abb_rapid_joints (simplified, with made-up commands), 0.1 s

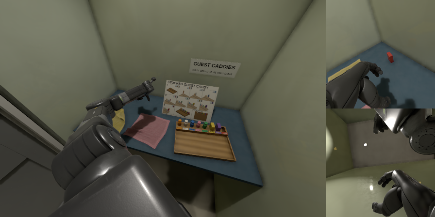R joints -37 12 9 139 13 57 -17, 242 -260 443, 83 -10 55, -52 23 82, 50, tips 15 14 124, 24 79 125, 6 80 125, -10 40 66, -22 39 59. L joints 20 65 -18 74 26 -80 113, 412 700 137, 31 10 -95, 32 -95 0, 65, tips 15 -7 124, 24 -87 126, 7 -87 126, -10 -40 66, -22 -39 59. Torso joints 391. Base. Head 48 43. Camera 44 64 689, 49 55 -68, 74 -67 0
T_ROB_R: MoveAbsJ [-37.1,12.4,8.7,139.2,13.0,56.6,-16.6], v10, fine, tool0;
T_ROB_R: g_MoveTo 50.2;
T_ROB_R: Set_thumb [14.5,14.4,124.1];
T_ROB_R: Set_index [23.5,79.5,125.4];
T_ROB_R: Set_middle [6.3,79.6,125.0];
T_ROB_R: Set_ring [-9.7,40.2,66.1];
T_ROB_R: Set_little [-21.5,39.3,59.4];
T_ROB_L: MoveAbsJ [20.0,65.2,-18.5,73.7,26.1,-79.7,113.1], v10, fine, tool0;
T_ROB_L: g_MoveTo 65.0;
T_ROB_L: Set_thumb [14.9,-6.8,124.2];
T_ROB_L: Set_index [23.8,-86.7,125.6];
T_ROB_L: Set_middle [6.9,-86.9,125.5];
T_ROB_L: Set_ring [-10.0,-40.4,65.8];
T_ROB_L: Set_little [-21.6,-39.1,59.4];
Set_torso [390.7];
Set_base [0.0,0.0,0.0];
Set_head [48.0,42.7];

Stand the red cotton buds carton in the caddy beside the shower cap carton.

T_ROB_R: MoveAbsJ [-36.9,12.3,8.3,139.3,12.6,56.3,-16.8], v20, fine, tool0;
T_ROB_R: Set_thumb [14.6,14.1,124.1];
T_ROB_R: Set_index [23.3,79.3,124.7];
T_ROB_R: Set_ring [-9.7,40.2,66.2];
T_ROB_R: Set_little [-21.4,39.3,59.5];
T_ROB_L: MoveAbsJ [20.4,64.9,-18.6,72.8,26.1,-79.3,112.6], v40, fine, tool0;
T_ROB_L: g_MoveTo 64.7;
T_ROB_L: Set_thumb [15.0,-6.8,124.2];
T_ROB_L: Set_index [23.8,-86.3,125.6];
T_ROB_L: Set_middle [6.8,-87.1,125.6];
T_ROB_L: Set_ring [-10.0,-40.6,66.2];
T_ROB_L: Set_little [-20.7,-38.6,59.4];
Set_base [2.0,6.0,0.1];
